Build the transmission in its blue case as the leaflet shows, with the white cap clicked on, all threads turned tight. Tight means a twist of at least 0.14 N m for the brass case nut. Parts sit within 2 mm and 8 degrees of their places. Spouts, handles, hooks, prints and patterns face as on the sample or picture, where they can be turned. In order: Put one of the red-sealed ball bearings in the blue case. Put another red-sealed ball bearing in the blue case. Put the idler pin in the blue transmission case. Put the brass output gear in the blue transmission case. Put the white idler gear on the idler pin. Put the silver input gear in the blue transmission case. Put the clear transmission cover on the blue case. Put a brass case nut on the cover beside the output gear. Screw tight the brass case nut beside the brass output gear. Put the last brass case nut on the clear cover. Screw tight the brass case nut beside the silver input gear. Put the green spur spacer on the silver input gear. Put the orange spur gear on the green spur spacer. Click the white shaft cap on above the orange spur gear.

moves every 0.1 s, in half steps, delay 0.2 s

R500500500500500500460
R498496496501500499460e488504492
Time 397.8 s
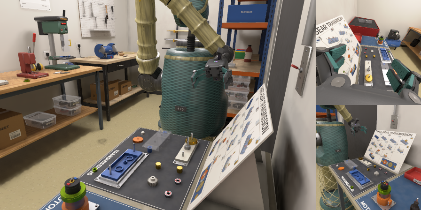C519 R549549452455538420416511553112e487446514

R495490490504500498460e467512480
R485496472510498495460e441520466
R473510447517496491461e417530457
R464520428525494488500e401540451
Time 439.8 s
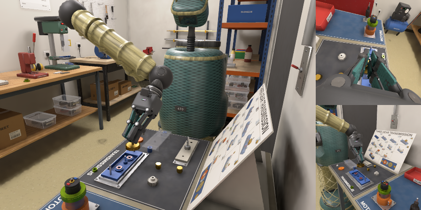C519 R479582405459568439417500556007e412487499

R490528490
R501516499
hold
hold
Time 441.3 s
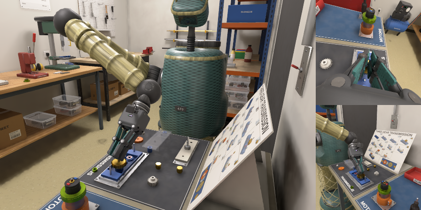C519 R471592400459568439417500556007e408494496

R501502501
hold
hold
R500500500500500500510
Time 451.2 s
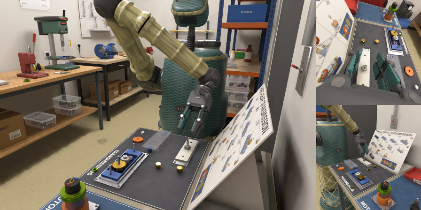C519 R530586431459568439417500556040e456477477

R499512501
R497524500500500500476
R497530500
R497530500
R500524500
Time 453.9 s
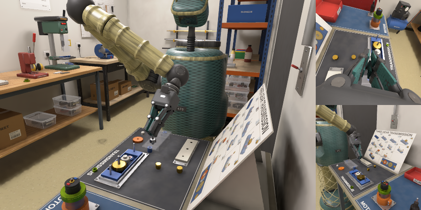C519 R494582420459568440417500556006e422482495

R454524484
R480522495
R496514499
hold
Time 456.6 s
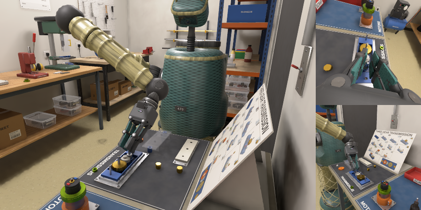C519 R477593414458568439418500557016e410491497

R541468553519490488500
R553480566524490484500
R559492572525490485540e488498519
R560506573525488485540e490504507
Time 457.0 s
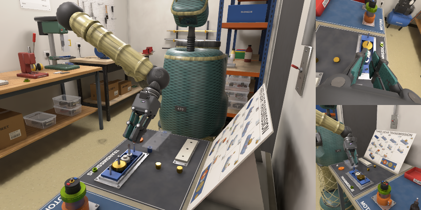C519 R482586421465575445416500554016e409487504

R559518572528488485540e494506500
R553528563526490486540e497512489
R541536550521492489500e498518479
R523536528515494492500
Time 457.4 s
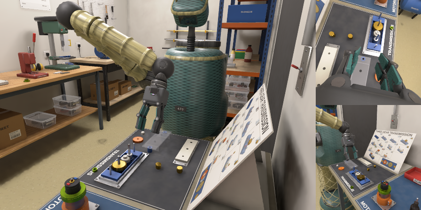C519 R495586437478588458411500546058e407487506

R510530512510496495500
R503518503
hold
hold
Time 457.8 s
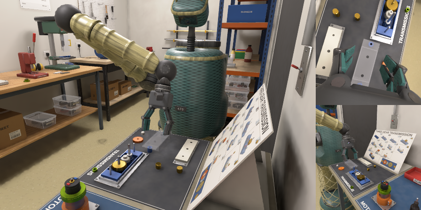C519 R501594444484593467409500542079e407490502

hold
hold
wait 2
R500512500
R500524500500502500491
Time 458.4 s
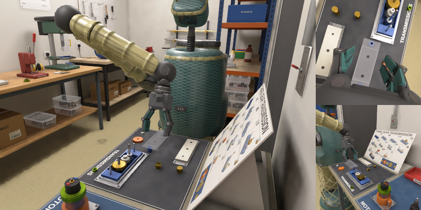C519 R501594444485593468409500542079e407491502

R501532501
R501532501
R499526501
R500518500
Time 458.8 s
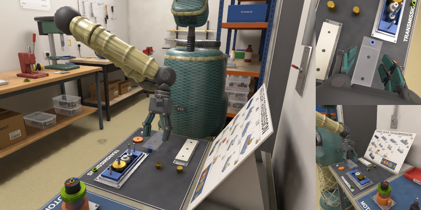C519 R501600444485593468410500543070e407492499

R501508501
R501502501
R500500500
R500500500500500500483
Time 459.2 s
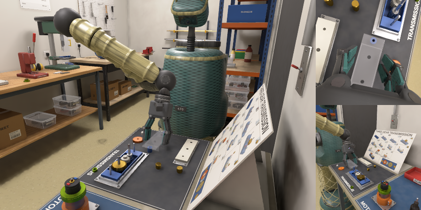C519 R501603444484593468410500543070e408494497

R501500499
hold
R500500500
hold
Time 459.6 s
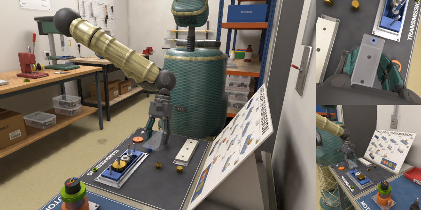C519 R501603444484593468410500543057e408494497

R500500500500500500494
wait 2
R500480500
R498456496
R487434482
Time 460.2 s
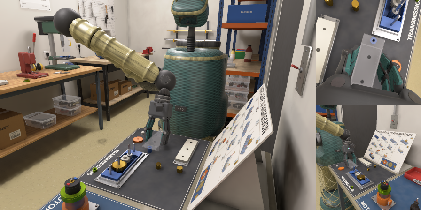C519 R501603444485593468410500543057e408494497

R475426463e476492543
R460432440500498500500
R448448427
R444462420
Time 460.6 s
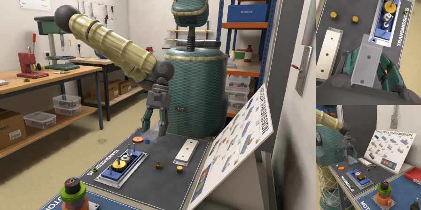C519 R498590440485593468410500543057e405491505

R442474415
R441482414
R441490414499498501500e487526488
R447500422e488528483
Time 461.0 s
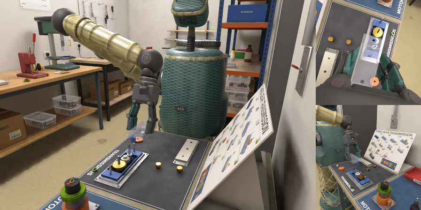C519 R486581422485594468409500542057e400494508

R456512433
R473518458
R490520482
R498514493
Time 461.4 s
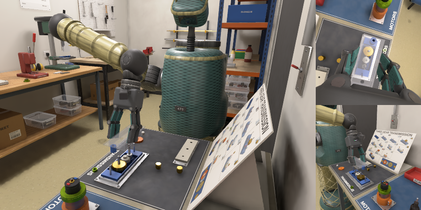C519 R474581405486594468409500541057e398499505

hold
hold
hold
hold
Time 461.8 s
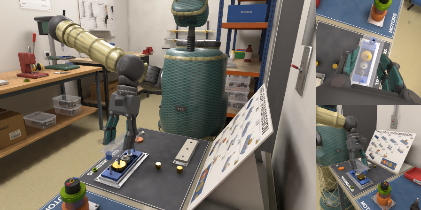C519 R472584403485593467409500541057e398500504

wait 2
R501516501500498500500
R503530500
R503530500
R503520500
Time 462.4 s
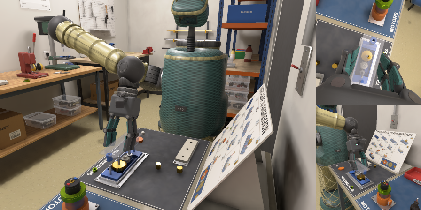C519 R473587403486593467408500540057e398501503

R501520501
R501528501
R500534500
R500530500
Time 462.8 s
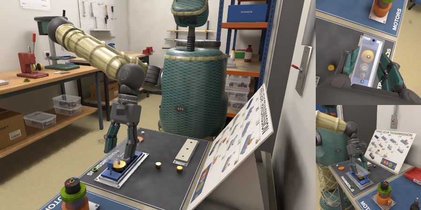C519 R473592403485593467408500540057e398503502

R500518500
R500508500
hold
R503500500
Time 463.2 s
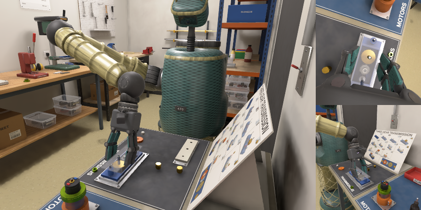C519 R473598403486593467408500540057e397505500

hold
hold
R500500500500500500514
hold
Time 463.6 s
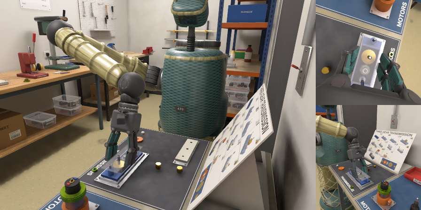C519 R473598403485593467408500540057e397505499

hold
hold
R501496501
R501482501
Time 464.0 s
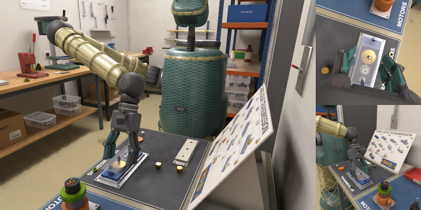C519 R473598403485593467408500540071e397505499

R503466500500496500500
R514462500504478498500e492502512
R530468501510456498500e487514505
R547478497513438498500
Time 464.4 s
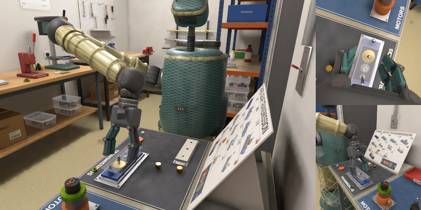C519 R473593403487593467407500537071e397504501

R562484495514428500465
R569492496514424502500
R571496498514422502500
R571498495513424504500e522530447
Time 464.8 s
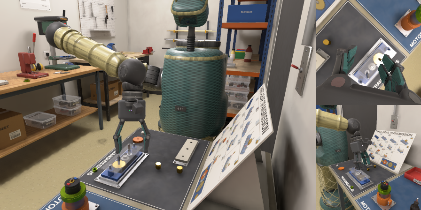C519 R485588402502597474401499490064e397507499

R571502495513424507500e529530440
R572506496513422510500
R573508495510422510500
R572512496507424513500
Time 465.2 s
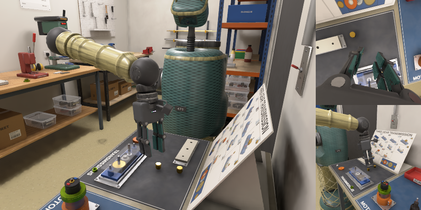C519 R500588402510599488423500436036e402513487

R568518498506426514500
R559522498505434513500
R545526499503444511500
R525526499502462507500
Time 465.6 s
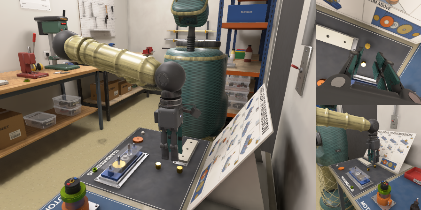C519 R515591401504600498471500404036e414516473

R510522501500480503500
R501512501500492500500
R500504500500498500500
R500500500
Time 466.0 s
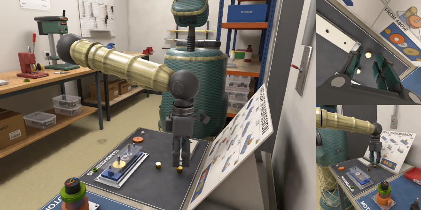C519 R520597401500600500495500400036e421519466

hold
hold
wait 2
R500508500
R500520500500500500490
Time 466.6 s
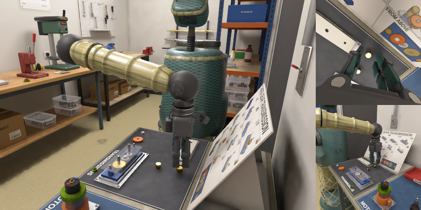C519 R520597401500600500495500400036e421519466

R500526500
R500526500
R500520500
R500514500e497512497
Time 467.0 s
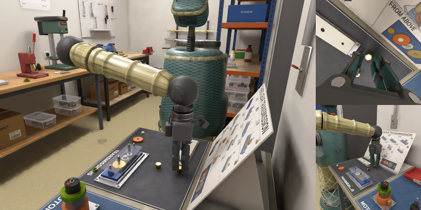C519 R520601401500600500495500400026e420521465

R500508500e497510497
Re499506499
hold
hold
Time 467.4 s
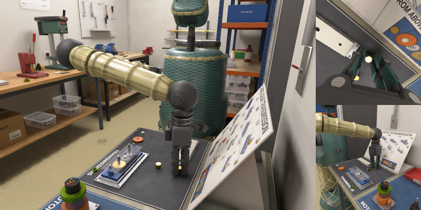C519 R520604401500600500495500400026e420523465

R500498500500500500481
R500500500
hold
hold
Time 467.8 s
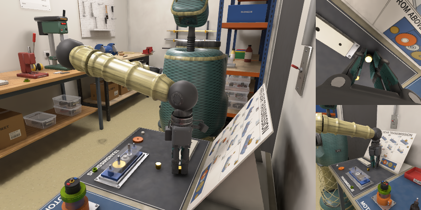C519 R520604401500600500495500400015e420523465

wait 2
R500482500500490500500
R493464499500476500500
R473448497500452500500
R452442493500432500500
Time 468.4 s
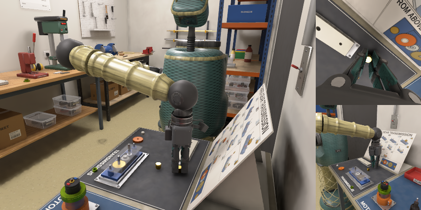C519 R520603401500600500499500400014e420523465

R435446488500422500500
R423458485500420503500
R417468483500420503500
R415474483500418503500
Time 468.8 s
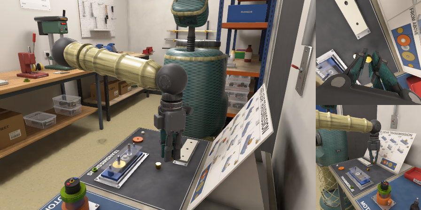C519 R510591399501600500544500410014e413523470

R415482483500418503500e457530528
R413488484500418503500
R412494483500418503500
R413496484500420503500
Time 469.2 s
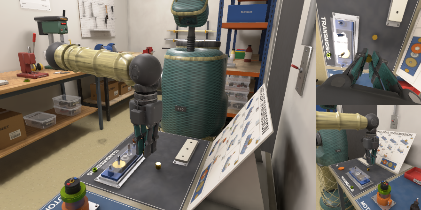C519 R491585395500600500588500452014e403528477

R423504485500426503500
R437512488500438503500
R462518491500458500500
R484520496500476500500
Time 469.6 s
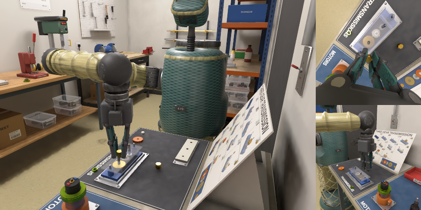C519 R473584392500600500599500510014e395533484

R496514499
R500504500499498501500
hold
hold
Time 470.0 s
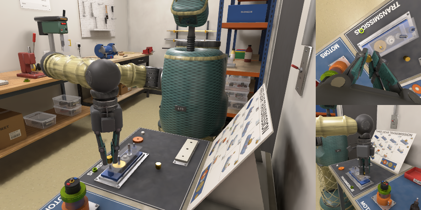C519 R467588390500600500595500531014e393537485

hold
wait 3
R503502500
R503506500
R503512500e499512499
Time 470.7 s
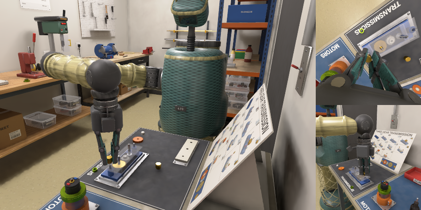C519 R467588390500600500595500531014e393537485

R501514499e500516494
R500514500e499510499
R500514500
R500510500
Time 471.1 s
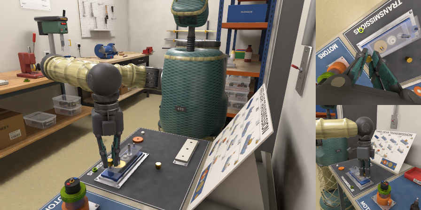C519 R467591390500600500595500531014e393539485

R500506500
R500506500
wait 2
R500504500500534500500
R501502499500568500500
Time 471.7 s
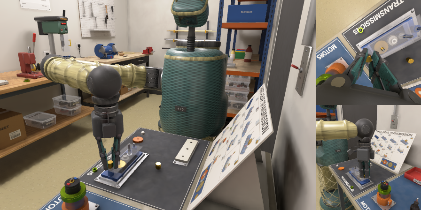C519 R467592390500600500595500531014e393539485

R503502500500588500500
R503502500499600499500
R503502500499604499500e503490500
R501502499500604497500
